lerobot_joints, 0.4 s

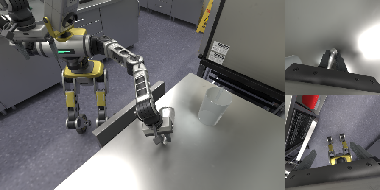R joints 153 4 -112 72 -27 99 -120, 341 17 1181, 0 0 -100, 0 -100 0, 110. L joints 97 40 -94 37 -112 88 -12, 592 522 926, 9 42 -90, -13 -89 -43, 22. Torso joints 310. Camera 930 402 1558, -69 4 -72, 4 100 1
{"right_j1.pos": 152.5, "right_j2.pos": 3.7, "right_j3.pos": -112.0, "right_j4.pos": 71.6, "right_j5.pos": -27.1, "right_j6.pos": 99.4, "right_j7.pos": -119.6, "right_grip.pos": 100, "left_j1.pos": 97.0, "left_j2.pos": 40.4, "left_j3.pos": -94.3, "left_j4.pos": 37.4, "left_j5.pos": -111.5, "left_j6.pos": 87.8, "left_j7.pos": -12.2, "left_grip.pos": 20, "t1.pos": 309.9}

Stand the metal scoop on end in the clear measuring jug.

{"right_j1.pos": 152.6, "right_j2.pos": 3.7, "right_j3.pos": -112.0, "right_j4.pos": 71.7, "right_j5.pos": -27.1, "right_j6.pos": 99.4, "right_j7.pos": -119.6, "right_grip.pos": 100, "left_j1.pos": 99.8, "left_j2.pos": 40.6, "left_j3.pos": -94.0, "left_j4.pos": 37.7, "left_j5.pos": -111.6, "left_j6.pos": 90.1, "left_j7.pos": -13.2, "left_grip.pos": 0, "t1.pos": 309.9}
